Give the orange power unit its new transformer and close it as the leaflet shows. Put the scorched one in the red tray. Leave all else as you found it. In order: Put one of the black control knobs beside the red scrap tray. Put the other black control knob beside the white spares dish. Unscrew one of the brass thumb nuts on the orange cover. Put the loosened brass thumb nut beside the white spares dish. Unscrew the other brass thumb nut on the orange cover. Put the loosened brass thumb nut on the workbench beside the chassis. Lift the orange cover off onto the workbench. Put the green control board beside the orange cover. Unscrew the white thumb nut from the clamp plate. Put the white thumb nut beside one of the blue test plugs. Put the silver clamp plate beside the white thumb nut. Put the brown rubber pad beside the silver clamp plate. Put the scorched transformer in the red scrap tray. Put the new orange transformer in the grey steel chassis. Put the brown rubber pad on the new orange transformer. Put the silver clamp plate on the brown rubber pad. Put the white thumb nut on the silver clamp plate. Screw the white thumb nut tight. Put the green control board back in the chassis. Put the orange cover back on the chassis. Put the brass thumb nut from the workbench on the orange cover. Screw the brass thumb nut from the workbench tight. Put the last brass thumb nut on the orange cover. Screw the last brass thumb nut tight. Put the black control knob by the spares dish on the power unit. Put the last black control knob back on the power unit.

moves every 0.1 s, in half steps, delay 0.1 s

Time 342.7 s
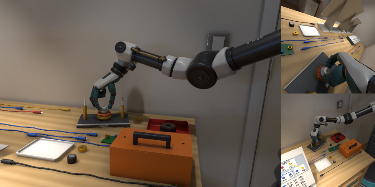C514 R463565457500600500407500465028t515525625i524568626m507569625r490540566l478539559e550521422

hold
R504496497500502500500t500504500i500497500m500498500
R504496497500504500500t500506500i500494500m500490500
R504496497500506500500t500506500
R504496497500512500500t500501500i499494500m500498500
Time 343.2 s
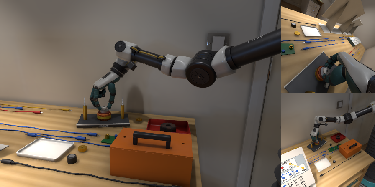C514 R463565457500600500407500464022t515528625i524565626m507565625r490540566l478540559e550521422

R504498499500536498500t500506498i499498499m499498498
R504498499500564498500t501512496i499496498m499495497r500500498l501500499
R504498497500584500500t502518495i499493498m499492497r500500497l501500497
R502496498500592502500i499492498m500491497r500500497
R502496498500598502500r500500497l501500498
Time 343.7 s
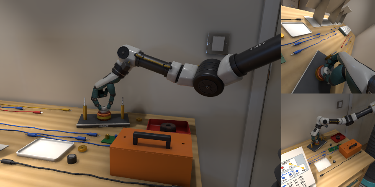C514 R463565457501600500400501501019t515530624i524563626m506564625r490540564l479540558e557529422

R502496498500608500500r500500497l500500498
R502498498500616498500i498492497l500500498
R502498498502622498500r500500497l500500498
R502498500502618498500
R502496498502602500500r500501497l500501498
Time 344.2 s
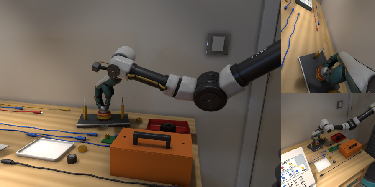C514 R463565457500600499439501579018t515530624i524563625m507564625r490540560l479540554e551536408

R504496499502588500500
R504496499502576498500
R504496499500550498500t501511497i499495499m499494498r500501499l500501498
R504496497500524500500
Rr499501499l500501499
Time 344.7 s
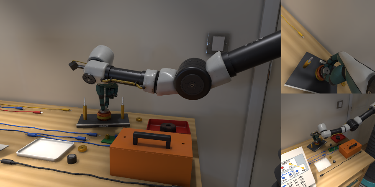C514 R463565457500600500505500600019t515530625i524563625m507564625r490541557l478541552e535524397

Rt501513496i499494498r499501499
Rt501515496i499493498m500493497r500502499
Rt501508498i499496499m500496499r500501500
R504496497500496500500t500501500i499500500m500499500r500499500
R504496497500482500500t500498500i500502500m500502500
R504498497500454500500t500496500i500504500m500504500r500499500
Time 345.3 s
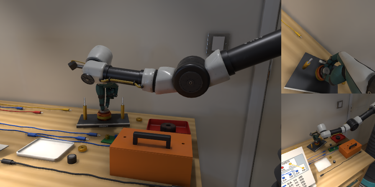C514 R463565457500600500507500600020t515529625i524563626m506564626r490543556l478542551e535523397

R504498497500428500500t500496500i500504500m500505500
R504496499500406500500m500503500
R502494498500390502500t500499500r500498503l500499501
R502494498500380502500r500499506l501498505
R502494498500378502500l500499504
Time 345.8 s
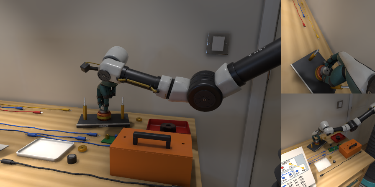C514 R463566457500600500448500585029t515525625i524568626m506569626r490541557l478542551e549536406

R502492498500386502500r500500503l501499506
R502492498498394502500r500500502
R502492498498402502500r500500502l501499503
R502492498498408502500r500500502
R502494500498416500500r500500502l500500501
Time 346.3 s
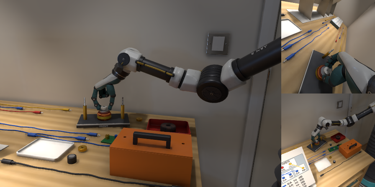C514 R464565457501600501400501509029t515525625i524568626m506569626r490540563l479539558e558531421

R502494498498432500500r500500502l500500501
R501494496498460502500
hold
R506494497
hold
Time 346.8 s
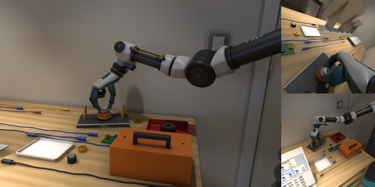C514 R463565457500600500407500464029t515525625i524568626m506569626r490540566l479539560e550520422

hold
R504496497500502500500t500506500i500494500m500495500
R502496498500504500500m500494500
R504496497500506500500t500506500i500494500m500494500
R504496497502512500500t500501499i500498499m500499499
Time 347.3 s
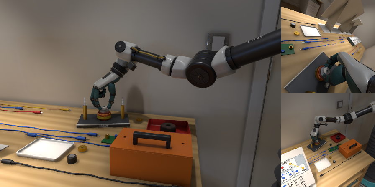C514 R463565457500600499406499465021t515528625i524564626m506565626r490540566l479539560e550521422

R504496497502536500500t500508498i499496499m500497499r500500499l500500499
R504496497500564500500t501513496i498493498m500494497r500500497l500500497
R504496497500584500500t502517495i498491498m500492497l501500497
R502496498500592500500i498491497r500500497
R502496498500598500500m499492497r500500497l501501498
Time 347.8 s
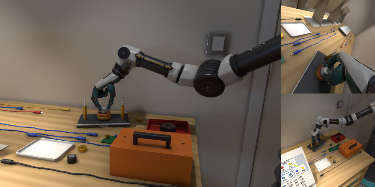C514 R463565457500600500400500501019t515530624i524563626m507564626r490540563l479539557e558530422

R502496498500606500500l501500498
R502496498500614500500r500500497l500500498
R502496500500620500500i499491497l500500498
R502496500502618500500r500501497l500500498
R502496500502604498500
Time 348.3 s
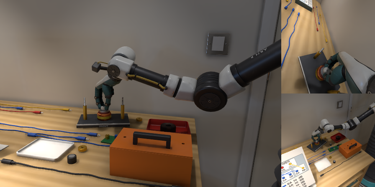C514 R463565457499600499439501579018t515530624i524563625m506564625r490540559l479540554e552536408

R504496497502586498500l500501498
R504496499502574500500
R504496499502550500500r499501499
hold
R504496497500506500500r500501499l500501499
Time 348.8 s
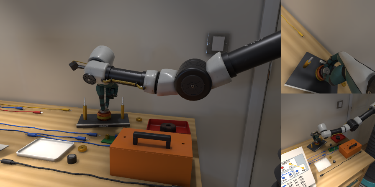C514 R463565457500600500504500600018t515530624i524562625m506563625r490541557l479541552e536524397

hold
R504496497500500500500
R504496497500498500500t501509498i499496499m500496499
R504496497500496500500t500501500i500499500m500499500
R504496499500482500500t500498500i500502500m500502500
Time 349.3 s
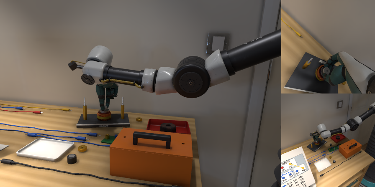C514 R463565457500600500506500600019t515529624i524563625m506564625r490542556l478542551e535523397

R504496497500452500500t500496500i500504500m500504500
R504496497500426500500
R504496499500402500500
R502494500500388502500i500502500r500500503l500499501
R504494497500378502500m500501500r500499504l501498505
